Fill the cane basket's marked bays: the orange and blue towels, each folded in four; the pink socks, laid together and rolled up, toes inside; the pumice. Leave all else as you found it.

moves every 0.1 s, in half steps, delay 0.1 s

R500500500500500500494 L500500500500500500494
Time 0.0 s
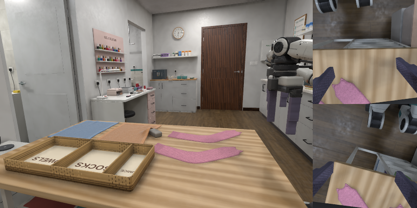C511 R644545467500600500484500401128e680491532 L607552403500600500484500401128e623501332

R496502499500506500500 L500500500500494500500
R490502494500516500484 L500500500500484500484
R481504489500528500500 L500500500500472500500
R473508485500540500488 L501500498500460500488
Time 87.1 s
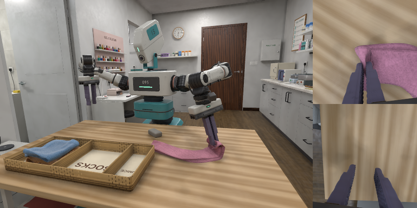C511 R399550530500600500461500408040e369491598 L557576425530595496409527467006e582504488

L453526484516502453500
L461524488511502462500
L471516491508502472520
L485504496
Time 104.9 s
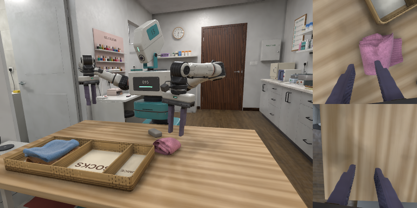C511 R399550530500600500461500408040e369491598 L520566434491599506421489560041e576503485

L505500497502500501500
L500500500
hold
L497502500500500500503
L489516501506500505500
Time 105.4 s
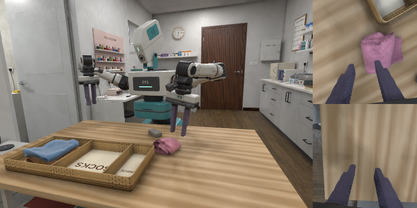C511 R399550530500600500461500408040e369491598 L522566434488599508421486560041e578504485

L479532503509500511510
L473546504511500515500
L472550505511498515500
L481548505508498509500
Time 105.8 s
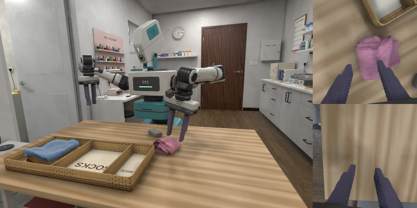C511 R399550530500600500461500408040e369491598 L518572434481597515423476559051e576508484

L493542502503500505500
L500538500
L500532500500500500487
L499522502
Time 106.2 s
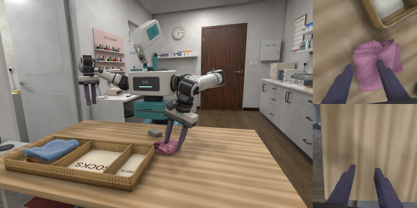C511 R399550530500600500461500408040e369491598 L515582435477595518424470557051e576513483

L497510500498500499474
L499508502
L499508502500500500467
L503512500
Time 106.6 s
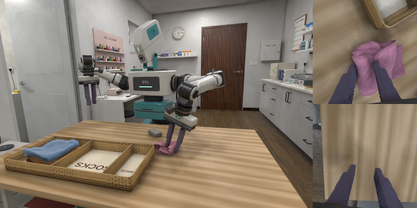C511 R399550530500600500461500408040e369491598 L514584435476595518424470558026e576514482

L502516501500500497492
L500516503500500497492
L502518504500500497494
L503518503501500498494e497498497
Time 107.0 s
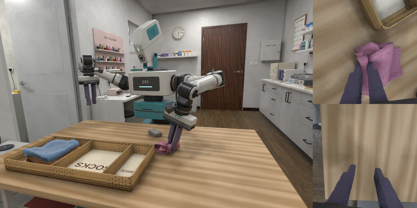C511 R399550530500600500461500408040e369491598 L514584435476595518424470558011e576514482

L502518504501500498494
hold
L502516504500500494495
L498502506493500486495
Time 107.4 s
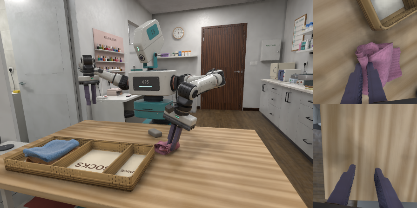C511 R399550530500600500461500408040e369491598 L513584436475595518424470557010e576513483

L491484511487500478495
L483462517480500468500
L476444519472500458500
L468448523466500456500
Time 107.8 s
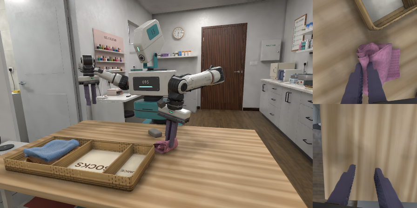C511 R399550530500600500461500408040e369491598 L511580438490599508421487560009e574508483

L460468529466500456500
L453494534469500456500e399456496
L449516536469500456500e379470498
L450530534469500459500
